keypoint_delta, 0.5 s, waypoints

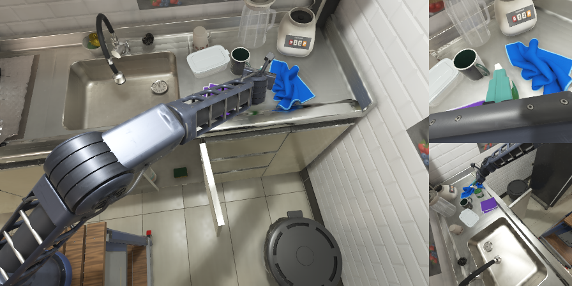R 179 728 625, 28 56 78, 94 -1 -33, 0. Camera 1788, 0 91 41, 100 0 0

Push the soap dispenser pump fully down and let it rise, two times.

R499466495496506495496507495
